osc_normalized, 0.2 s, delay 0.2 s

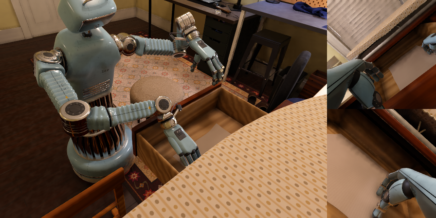R 718 58 712, 0 0 -100, 100 0 0, 40, tips 16 61 127, 25 117 127, 6 117 127, -11 118 122, -27 121 106. L 522 327 908, 0 0 -100, -100 -1 0, 108, tips 16 -23 126, 25 -155 127, 7 -155 127, -11 -156 122, -28 -156 103. Camera 999 -360 1393, -55 52 -65, 66 75 5

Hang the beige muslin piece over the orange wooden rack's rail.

[-0.001, 0.000, -0.028, 0.000, 0.000, 0.000, 0.25, 0.000, 0.000, 0.000, 0.000, 0.000, 0.000, 0.000, 0.000, 0.000, 0.000, 0.000, 0.000, 0.000, 0.000, 0.000, 0.000, 0.000, 0.000, 0.000, 0.000, 0.000, -1.00, 0.000, 0.000, 0.000, 0.000, 0.000, 0.000, 0.000, 0.000, 0.000, 0.000, 0.000, 0.000, 0.000, 0.000, 0.000]
